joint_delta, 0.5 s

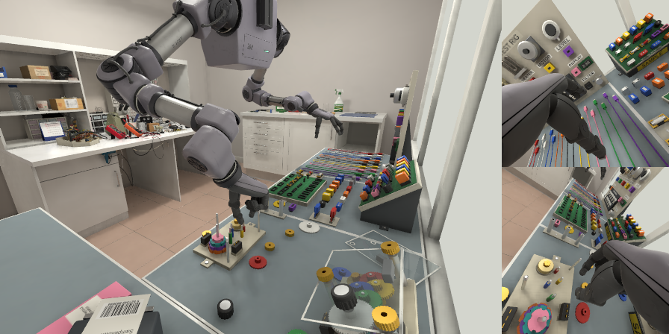R joints -23 51 101 87 -61 -78, 291 -407 92, 0 2 -100, 31 95 2, 12, tips 15 27 124, 22 66 126, 5 43 74, -11 40 66, -27 38 59. L joints -46 20 133 -4 -36 23, 290 320 189, 24 0 -97, -97 0 -24, 96, tips 15 12 123, 26 -105 124, 5 -106 125, -16 -106 122, -40 -102 103. Torso joints 575. Base. Camera 576 -824 391, -52 80 -31, 84 54 -1

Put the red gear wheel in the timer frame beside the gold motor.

R628434330488486488496t501503501i500496500m500500501r500500499l500500501 L500500500500500501500 B500500500
